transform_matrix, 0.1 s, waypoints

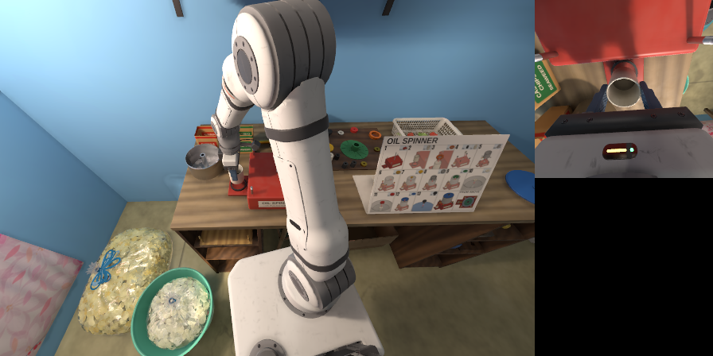R 483 138 108, 0 0 -100, -97 24 0, 55. Base. Camera -4 132 689, 59 -15 -80, -24 -97 0
matrix: -0.237 -0.972 0.000 0.483 -0.972 0.237 -0.001 0.138 0.001 -0.001 -1.000 0.108; gripper: 0.055
base: 0.000 0.000 0.000

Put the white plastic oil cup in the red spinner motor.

matrix: -0.228 -0.974 0.001 0.482 -0.974 0.228 -0.001 0.138 0.001 -0.001 -1.000 0.080; gripper: 0.053
